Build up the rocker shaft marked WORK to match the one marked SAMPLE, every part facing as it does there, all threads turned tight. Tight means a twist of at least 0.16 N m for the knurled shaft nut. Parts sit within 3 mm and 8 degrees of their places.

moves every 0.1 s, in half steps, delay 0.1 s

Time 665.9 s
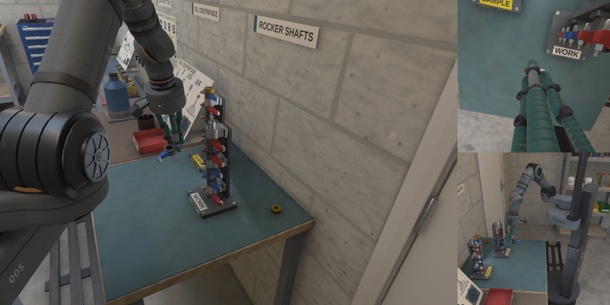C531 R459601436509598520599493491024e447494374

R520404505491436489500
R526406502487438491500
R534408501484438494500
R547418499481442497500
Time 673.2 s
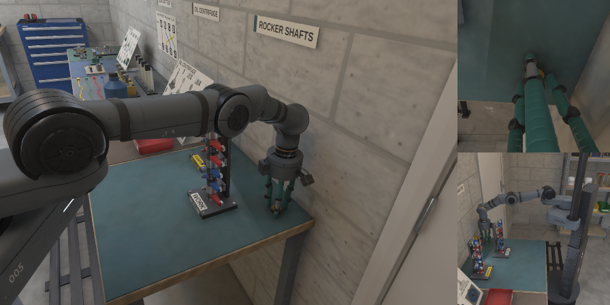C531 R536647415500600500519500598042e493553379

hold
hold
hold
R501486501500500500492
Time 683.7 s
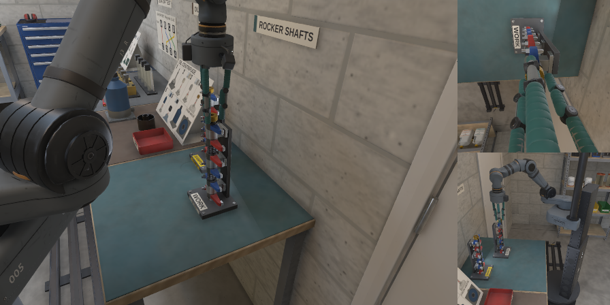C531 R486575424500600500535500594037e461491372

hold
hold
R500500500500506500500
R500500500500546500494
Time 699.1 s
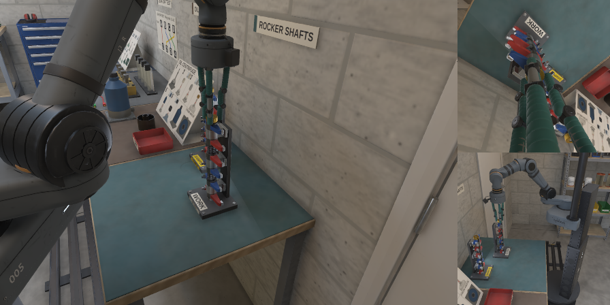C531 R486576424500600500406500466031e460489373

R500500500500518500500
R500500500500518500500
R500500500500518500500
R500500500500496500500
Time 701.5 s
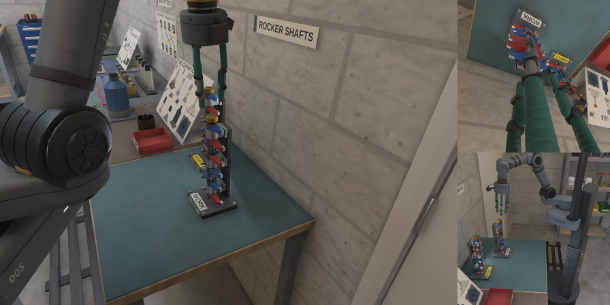C531 R482560419506599510401507490050e454480359

R464494438525526493500
R464498435524524495500
R464500438522522496500
R472500448515516498500
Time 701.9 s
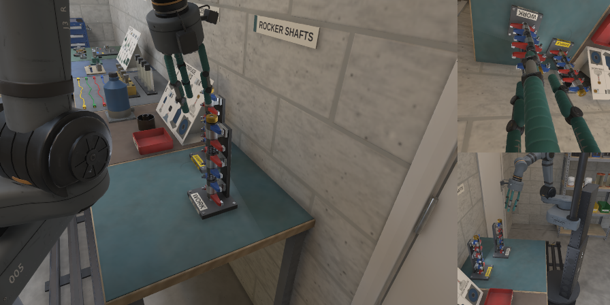C531 R475558406516595528402513512051e444472332

R480502463508510500500
R489502482503506503500
hold
hold
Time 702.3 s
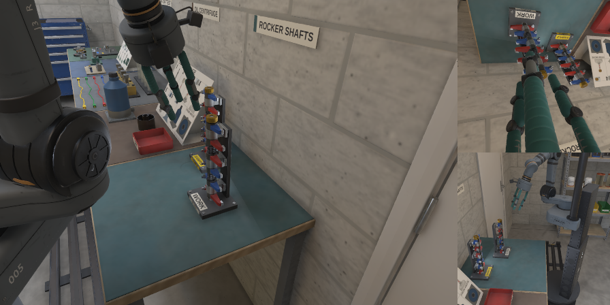C531 R470558398520591536403513522051e440472317

hold
hold
hold
hold
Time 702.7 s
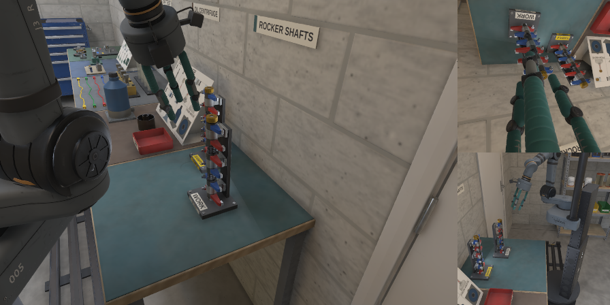C531 R470558398519592535403512522051e440472318

hold
hold
hold
hold
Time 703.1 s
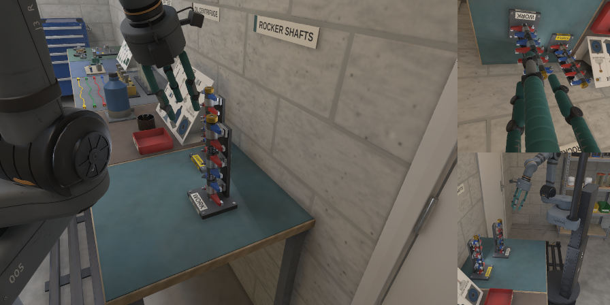C531 R470558398519592535403512522051e440472318

hold
hold
hold
hold
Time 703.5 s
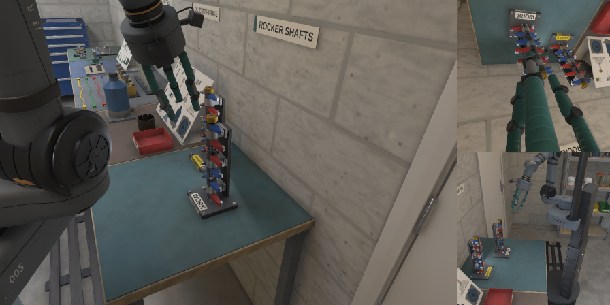C531 R470558398519592535403512522051e440472318

done
